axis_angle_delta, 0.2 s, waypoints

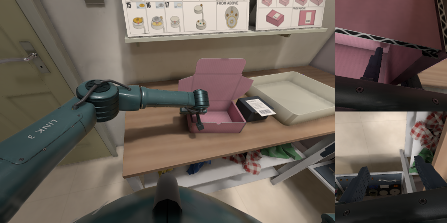R 247 -463 146, 7 -20 -98, 92 39 -1, 76. L 569 -109 34, 57 0 -82, 1 100 1, 28. Base. Head 0 43. Camera 112 0 468, 73 0 -68, 0 -100 0

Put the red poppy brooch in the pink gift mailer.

right position: 0.1 0.0 -0.1; rotation: 0.54 -0.18 -0.82 0.2; gripper: 7.9
left position: -0.8 0.0 1.7; rotation: 0.00 1.00 -0.10 2.5
base: 0.0 0.0 0.0
